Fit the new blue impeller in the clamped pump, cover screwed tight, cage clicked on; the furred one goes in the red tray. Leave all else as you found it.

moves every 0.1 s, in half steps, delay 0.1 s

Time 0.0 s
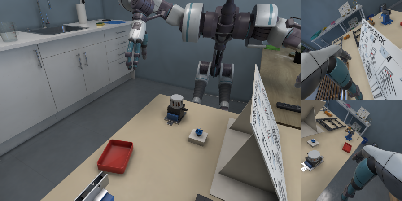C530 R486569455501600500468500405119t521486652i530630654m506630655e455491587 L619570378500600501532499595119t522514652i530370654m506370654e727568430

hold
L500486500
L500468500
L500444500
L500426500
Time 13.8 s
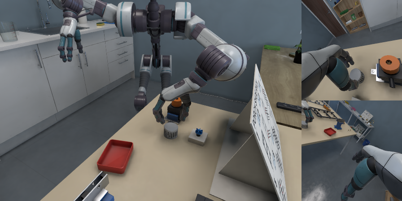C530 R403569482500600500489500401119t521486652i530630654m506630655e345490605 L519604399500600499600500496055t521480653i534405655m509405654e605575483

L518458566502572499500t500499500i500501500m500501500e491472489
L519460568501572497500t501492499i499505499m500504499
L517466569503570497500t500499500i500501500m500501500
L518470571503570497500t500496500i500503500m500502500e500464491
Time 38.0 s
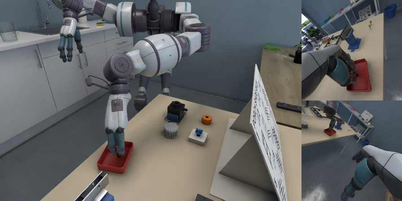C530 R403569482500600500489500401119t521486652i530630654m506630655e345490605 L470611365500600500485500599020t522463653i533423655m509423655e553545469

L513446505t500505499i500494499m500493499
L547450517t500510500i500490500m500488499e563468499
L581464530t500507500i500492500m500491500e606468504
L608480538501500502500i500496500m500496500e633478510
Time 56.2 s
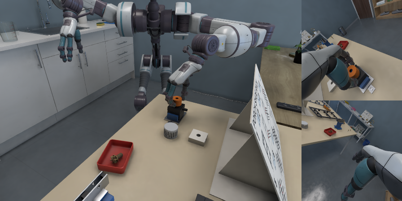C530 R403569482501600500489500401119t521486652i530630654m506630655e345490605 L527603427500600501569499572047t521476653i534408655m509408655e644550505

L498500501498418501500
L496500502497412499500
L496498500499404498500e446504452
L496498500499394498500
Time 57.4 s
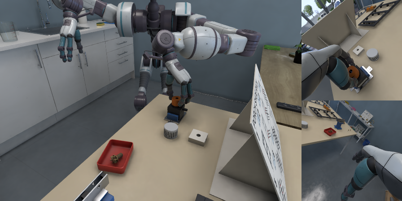C530 R403569482500600500489500401119t521486652i530630654m506630655e346490605 L527603427500600500431500572038t521473653i534415655m509415654e617555485

L500500500500564500500t503469491i498515495m499514494
L502500499500600500500t503469492i498517496m500515495e590482557
L502500499500614500500i498516496m500515495
L502500499501610502500t503470491e588488566
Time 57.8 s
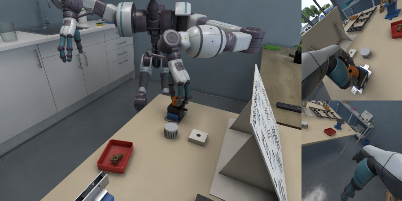C530 R403569482501600500489500401119t521486652i530630654m506630655e345491605 L527604427501600500474500596034t521471653i534416654m509416654e631552494

L502500499500600504500e575482561
L502500499500592504500
L502500499500584504500e540490537
L502500499500578504500
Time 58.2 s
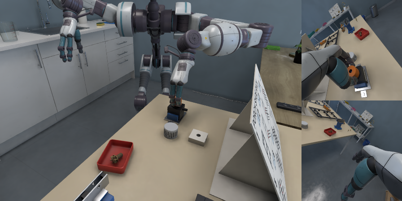C530 R403569482501600500489500401119t521486652i530630654m506630655e345491605 L527604427502600500543499590034t522470653i534416655m509416654e642549503

L502500499501574502500
L502500499501574502500
L502500499501572502500
L502500499503572501500
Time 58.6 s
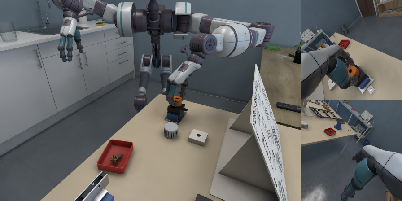C530 R403569482501600500489500401119t521486652i530630654m506630655e345490605 L527604427501600499583500555034t522470653i534415655m509416654e643550504

L500500500503576501500t501470491i498517495e470540476
L500500500502582499500e450572465
L500500500502588499500e431588458
L500502500504598498500
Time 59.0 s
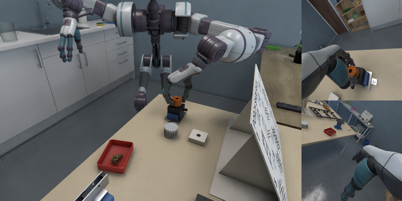C530 R403569482500600500489500401119t521486652i530630654m506630655e345490605 L527604427500600499600500502034t522470653i534415655m509416654e634563498

L500502500504608498500t501476494i498514497m500512496
L500502500501614497500t501491498i499505499m500505499
L501502502501610497500t501500500i500499500m499500500
L501500502502574495500t501500500m500499500e430486459
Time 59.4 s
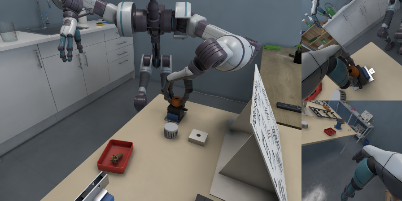C530 R403569482500600500489500401119t521486652i530630654m506630655e346490605 L527604427498600499573501432035t521471653i534415655m509415655e615566486

L500500500502530495500t501500500i500499500
Lt500500499i500499500m501499500
Lt500502500i500498500m500498500
Lt500505500i500494500m500494500
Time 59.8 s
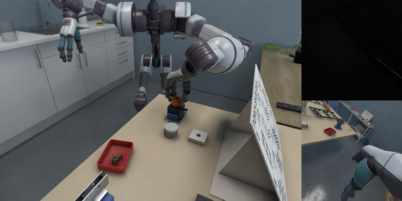C530 R403569482500600500489500401119t521486652i530630654m506630655e346490605 L527604427500600500556500417039t522473653i534413655m509413655e611564483

Li500495500m500493500
Lt500502501m500496500
L500500500500480500500
L500500500500436500500t500499500i499500500m500501500
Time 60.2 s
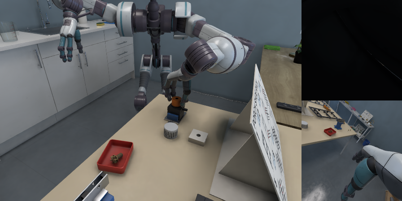C530 R403569482500600500489500401119t521486652i530630654m506630655e345490605 L527604427500600500557500418049t522477653i534408655m509407655e612565484

L503502501500400500500e591510554
L504500500499386503500
L504498500499390503500e600496568
L502496499498398505500
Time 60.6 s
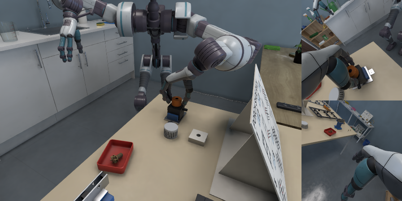C530 R403569482501600500489500401119t521486652i530630654m506630655e345491605 L527604427502600501596498473048t522476653i533408655m509408655e630565495

L500496500498404505500
L500498500497412503500
L501498502497418503500e541482534
L501500502497420503500e526494526
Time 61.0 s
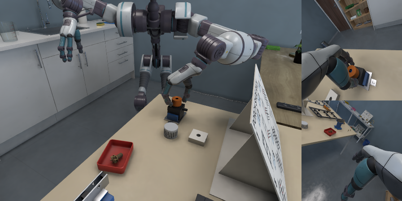C530 R403569482501600500489500401119t521486652i530630654m506630655e345491605 L527604427502600501592498538048t522476653i533408655m509408655e640563503

L500498500496420502500
L498500501498422501500
L498500501498420501500
L498500501497414499500
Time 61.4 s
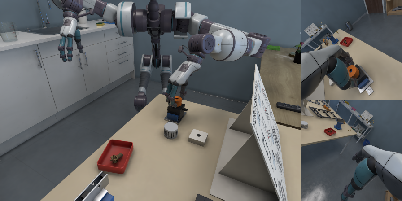C530 R403569482501600500489500401119t521486652i530630654m506630655e345490605 L527604427500600501557499582048t522476653i533408655m509408655e641563504

L498500501497406499500
L497500499497398499500e438512448
L497500499499392498500i500501500m500501500
L497498499498406496500t500496500i500505500m500505500
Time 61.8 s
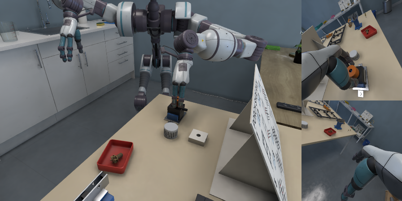C530 R403569482500600500489500401119t521486652i530630654m506630655e346490605 L527604427498600501492499600048t522476653i533408655m509408655e630567495

L497498499498430496500i500506500m500506500e431510456
L498500501500446496500t500496500i500506500m500506500
L500498500500450496500t500501500i500506500m500506500e450500470
L498500501501454497500i500501500m500506500e462462469
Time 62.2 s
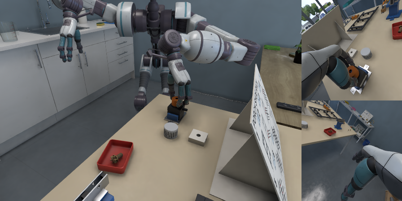C530 R403569482500600500489500401119t521486652i530630654m506630655e346490605 L527604427499600500445499583039t521473653i533414655m509414655e618569488

L500500500501470497500t501491499i500505499m500505498e479452477
Lt502477495i499511497m500510496
L501500502499496498500t503467490i498516495m499515493
Lt502475493i498513496m499513495
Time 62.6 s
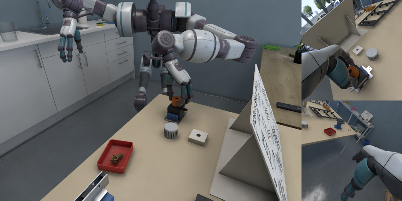C530 R403569482500600500489500401119t521486652i530630654m506630655e346490605 L527604427500600500431500572035t522471653i534416655m509416655e616563485

Lt501480495i498511497m499511496
L500498500502504499500e504490500
L500498500500536500500e540458515
L502500499500574500500e575452537
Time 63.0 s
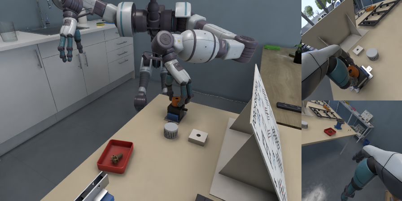C530 R403569482500600500489500401119t521486652i530630654m506630655e345490605 L527604427500600500433500574035t522471653i533416654m508416654e618560486

L503500501500596500500t502476494i499512497m500512496
L504500500501602502500t502473492i499514496m500513495
L504500498501602502500t502470491i498516495m500515494
L504500498499600503500
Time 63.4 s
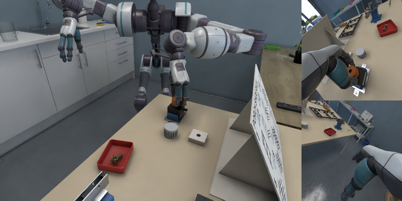C530 R403569482501600500489500401119t521486652i530630654m506630655e345491605 L527604427502600501494499600034t522471653i534416654m509416654e635556497

L504500498500596504500i498515496
L504500498500592504500e542466536
L504500498500584504500e529432522
L504498498501578502500e512444508
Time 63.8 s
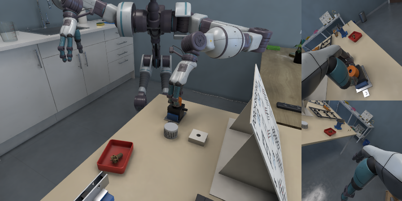C530 R403569482501600500489500401119t521486652i530630654m506630655e345490605 L527604427502600500559499581034t522470653i534416654m509416654e643549504

L503498497501572502500
L503500497501572502500
L504500498501572502500
L501500497503570501500e471512473
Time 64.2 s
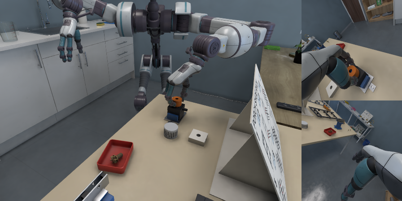C530 R403569482500600500489500401119t521486652i530630654m506630655e345490605 L527604427501600499592500540034t523470653i534415654m509416654e642549503

L501500497503562501500
L501498497502554499500
L502500499502550499500
L502500499502548499500t500471491i497516495
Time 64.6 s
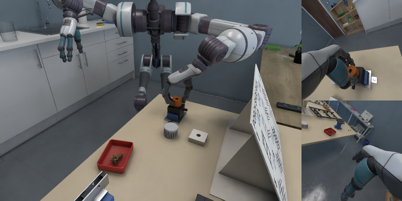C530 R403569482500600500489500401119t521486652i530630654m506630655e346490605 L527604427500600500600500498034t523470653i534415655m509416654e635552497

L502500499502548499500e464504472
L502500499499548498500
L499498498499550498500
L499498498501550497500
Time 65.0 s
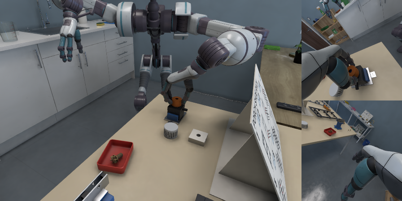C530 R403569482500600500489500401119t521486652i530630654m506630655e346490605 L527604427500600499593500464034t522470653i533415654m509416654e628553492

L499498498501548497500
L500498500501548497500e455496472
L500498500502550499500
L500498500501550497500
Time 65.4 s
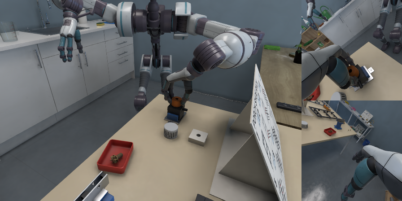C530 R403569482500600500489500401119t521486652i530630654m506630655e346490605 L527604427500600500576500435034t523470653i533415654m509416654e619554486

L500498500501550497500e455492476
L500498500499548498500t498471492m500514495
L501498502499536498500
L501500502500496500500t492471491i499519495m500512495
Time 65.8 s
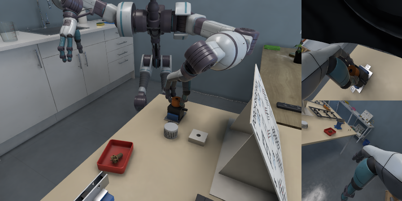C530 R403569482500600500489500401119t521486652i530630654m506630655e346490605 L526604427499600500550500414033t529470653i532414654m508418654e611553481

L503500501t489471491m500511496
hold
hold
Lt491471491i499518495
